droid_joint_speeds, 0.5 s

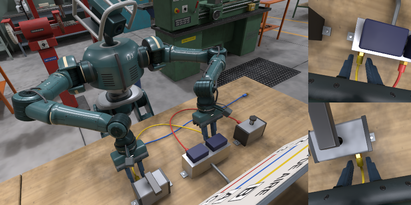R joints 104 25 -109 86 -89 69 -124, 560 -99 49, 26 2 -97, 9 -100 0, 30. L joints 90 47 -88 98 78 -83 57, 533 226 56, 26 2 -97, 9 -100 1, 30. Torso joints 320. Base. Camera 938 -144 632, -75 28 -59, 41 91 -9

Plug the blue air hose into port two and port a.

[0.07, 0.03, 0.03, 0.06, 0.03, 0.07, 0.06, 0.72, 0.05, 0.02, 0.04, 0.06, 0.04, -0.08, 0.06, 0.73, 0.000, 0.000, 0.000, 0.000]
